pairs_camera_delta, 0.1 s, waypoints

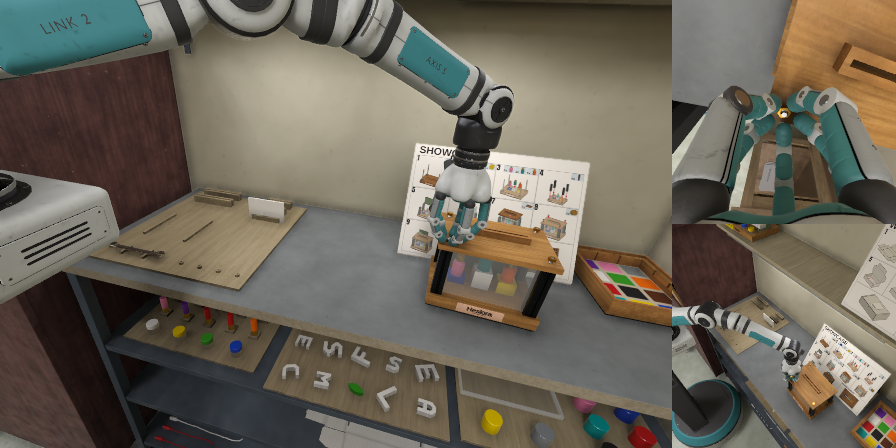R 238 23 647, -6 89 46, 57 41 -71, 21, tips 0 -18 146, 18 -6 147, 11 15 146, -11 15 146, -17 -6 146. Base. Camera 486, 6 -89 -46

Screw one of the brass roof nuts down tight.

position x=+0 y=+0 z=+0 rotation rx=+0.8 ry=-13.2 rz=-6.8 grip=+1 thumb thumb_x=+0 thumb_y=+1 thumb_z=-1 index index_x=+0 index_y=+0 index_z=+0 middle middle_x=+0 middle_y=+0 middle_z=+0 ring ring_x=+0 ring_y=+0 ring_z=+0 little little_x=+0 little_y=+0 little_z=+0 | base forward=+0 left=+0 turn_left=+0.0
